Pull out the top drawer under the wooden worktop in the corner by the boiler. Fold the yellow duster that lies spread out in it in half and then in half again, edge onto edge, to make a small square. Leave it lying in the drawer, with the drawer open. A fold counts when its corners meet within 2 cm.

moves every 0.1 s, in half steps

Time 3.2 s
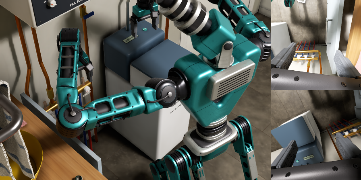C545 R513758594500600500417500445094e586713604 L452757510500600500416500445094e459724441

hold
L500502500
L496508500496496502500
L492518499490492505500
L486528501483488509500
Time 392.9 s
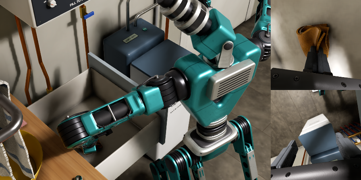C545 R568758603500600500417500445094e640718611 L455843507487588546524548416006e460736439

L502492500496498498500
L504494504498494496500
L504496504498488494500
L504498504498488494500
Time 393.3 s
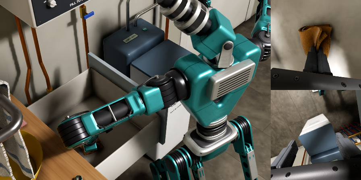C545 R568758603500600500417500445094e640718611 L455842508487589544530546416006e460735438

L504500504500492494500
hold
hold
L500498504500502500500
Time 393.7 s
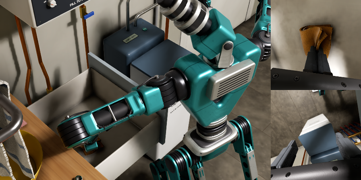C545 R568758603500600500417500445094e640718611 L456842508488589544534545417006e460735439

L500494506498504502500
L499490508498508504500
L499490508498510504500
L499492510496510504500
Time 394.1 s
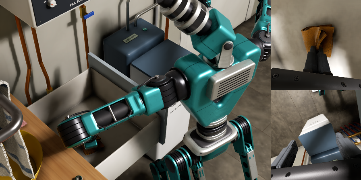C545 R568758603500600500417500445094e640718611 L456840510489590543528544415006e460735438

L499492510496510506500
L501494510498512506500
L503498510500512506500
L501500508500512506500
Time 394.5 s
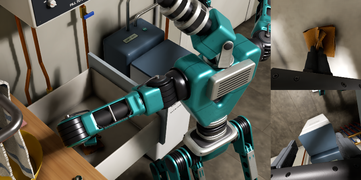C545 R568758603500600500417500445094e640718611 L456839512488590542519544412006e459735439

L502500506498510504500
hold
hold
hold
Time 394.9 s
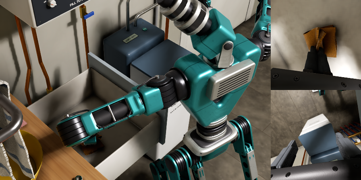C545 R568758603500600500417500445094e640718611 L456839513489590542514543411006e459735440

L500504498502500500500
L502508498
L502508498502500502500
L500508498502500502500
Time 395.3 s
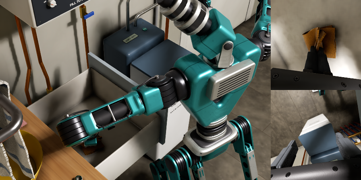C545 R568758603500600500417500445094e640718611 L456840512488589543514544412006e459736440

L502508498502502500500
L502508498502502500500
L500508498502500500500
L500506498502500500500
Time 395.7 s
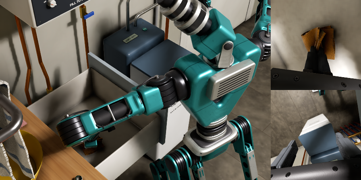C545 R568758603500600500417500445094e640718611 L457842512488589544514546412006e459736441

hold
L500504500
hold
hold
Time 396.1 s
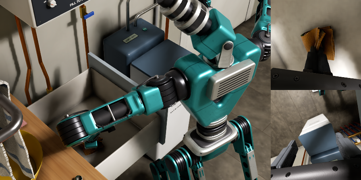C545 R568758603500600500417500445094e640718611 L457842512488589545514546412006e459737441

L500504500500500502500
L500508500
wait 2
L498504498
hold
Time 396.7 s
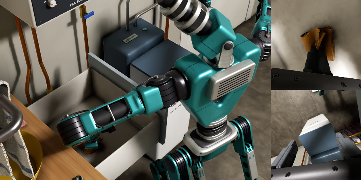C545 R568758603500600500417500445094e640718611 L457843512488588545514547413006e459737441

L498504498500500500510
L498502498500500500505
L500502498498500500506
L500500498
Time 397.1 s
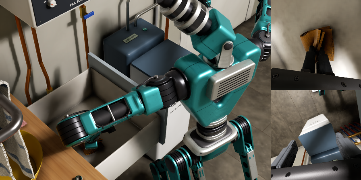C545 R568758603500600500417500445094e640718611 L457843512488588545514546413011e459737441

L500500496500500500512
L502498496
L502494496498500500509
L502492494
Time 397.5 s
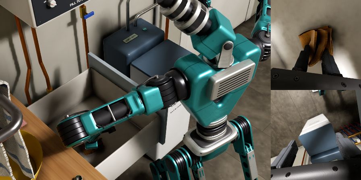C545 R568758603500600500417500445094e640718611 L457842511488589544514546412032e459736440

L502494494498500500509
L502494494
L502492496500500500509
L504492496498500500500
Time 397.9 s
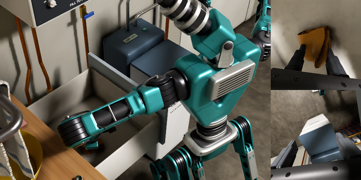C545 R568758603500600500417500445094e640718611 L458840509488589544514545412050e460735438

L504492494498500500509
L502492494
L502492494498500498508
L502494494
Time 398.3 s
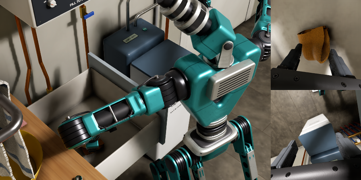C545 R568758603500600500417500445094e640718611 L459839508488590543514544411066e461734437

L502494496
L502496496
hold
hold
hold
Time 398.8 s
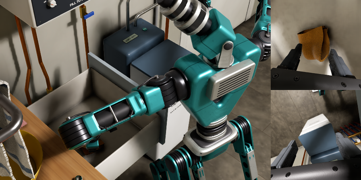C545 R568758603500600500417500445094e640718611 L459838508489590542514544411066e461733436

L502492502496496498505
L504482504490494495514
L509474509486490493500
L515472511483486491519
